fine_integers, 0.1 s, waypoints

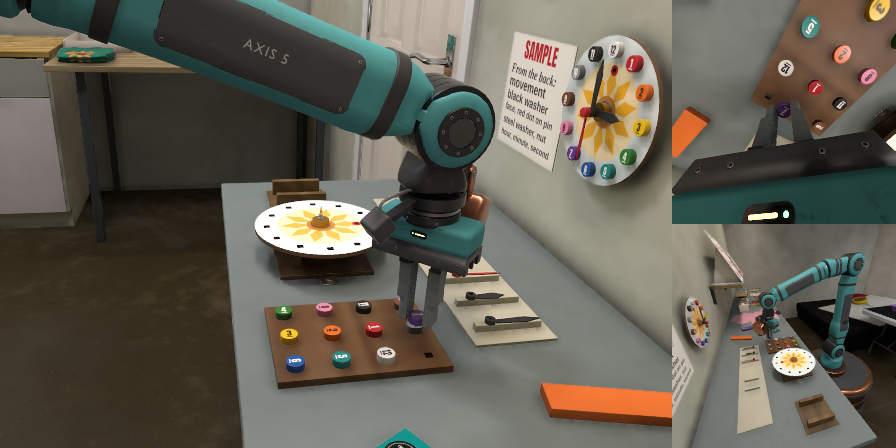R 573 -13 51, 0 0 -100, -63 78 0, 19. Base. Camera 288 -531 414, 30 86 -41, 95 -31 5
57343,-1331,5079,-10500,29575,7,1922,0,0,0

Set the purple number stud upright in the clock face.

54862,5613,6982,-10341,29633,13,1107,1,8,-2
